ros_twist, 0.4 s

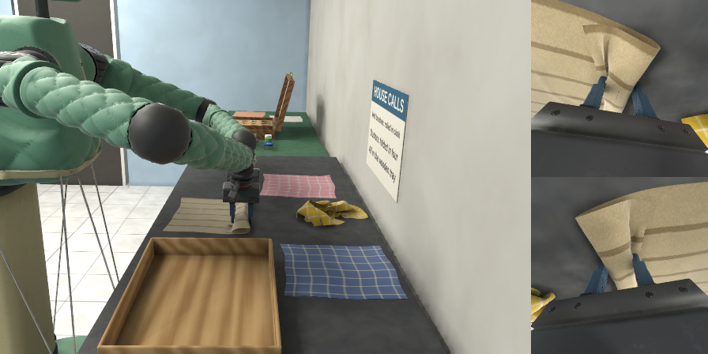R 649 -66 867, 0 20 -98, -100 -1 0, 42. L 647 71 867, 0 -21 -98, 100 0 0, 46. Base. Camera 720 -1458 1431, 0 96 -29, 100 0 2

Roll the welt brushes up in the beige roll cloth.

right_twist: {linear: {x: 0.000, y: 0.000, z: 0.000}, angular: {x: 0.00, y: 0.00, z: 0.00}}
right_gripper: {position: 0.036}
left_twist: {linear: {x: 0.000, y: 0.000, z: 0.000}, angular: {x: 0.00, y: 0.00, z: 0.00}}
left_gripper: {position: 0.036}
cmd_vel: {linear: {x: 0.000, y: 0.000}, angular: {z: 0.000}}
